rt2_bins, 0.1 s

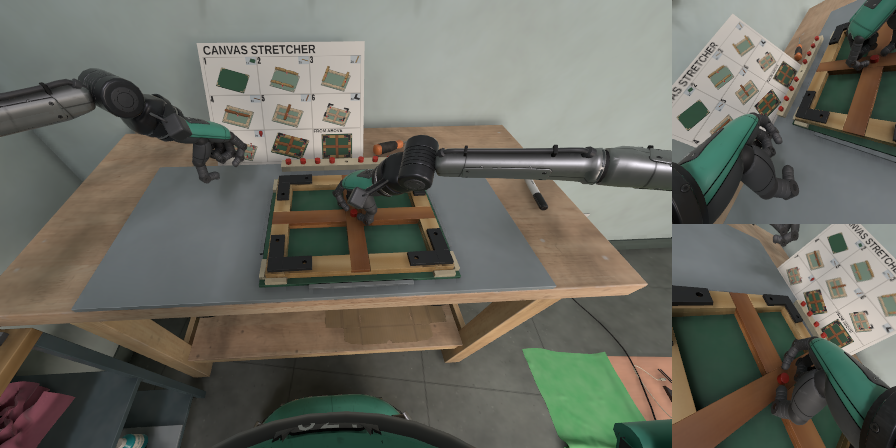R 495 -67 39, 1 2 -100, 81 58 2, 14, tips 16 26 107, 22 66 109, 7 44 66, -10 41 59, -21 40 53. L 558 201 116, -1 0 -100, -79 62 0, 22, tips 17 -20 107, 17 -72 108, 6 -44 74, -10 -40 66, -21 -39 59. Base. Head -3 46. Camera 113 -4 463, 64 -4 -77, -5 -100 0

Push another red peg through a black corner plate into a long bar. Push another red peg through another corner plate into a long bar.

0 128 128 128 128 128 128 219 128 128 128 128 128 128 128 127 130 128 128 128 128 128 128 138 120 127 128 128 132 210 127 131 128 128 131 128 128 128 128 128 128 128 128 128 128 128 128 128 128 128
